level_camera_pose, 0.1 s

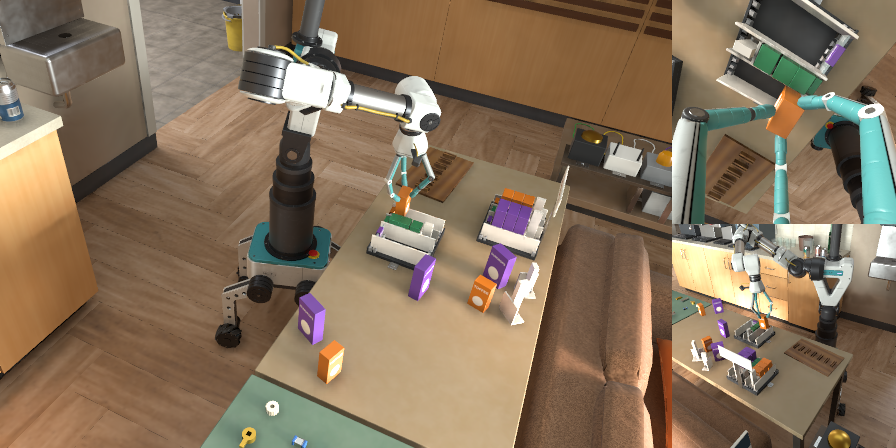R 253 849 1201, 9 99 11, -91 4 42, 36, tips 0 -17 196, 26 10 198, -26 10 198. Base. Camera 1781, 5 63 78, 100 -8 0
R563712550509599511409504542036t500500500i500500500m500500500 B500500500

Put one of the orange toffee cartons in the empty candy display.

R564714551508599508409504542021t500505498i478495494m522495494
